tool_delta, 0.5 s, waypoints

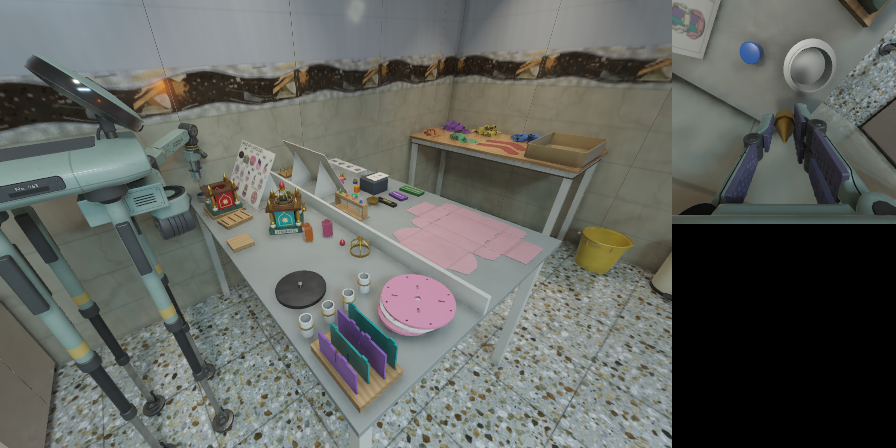R -797 530 1488, -12 99 5, -31 1 -95, 23. Base. Camera 663, -2 51 86, 100 4 0

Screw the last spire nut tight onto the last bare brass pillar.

R606589445493500439490
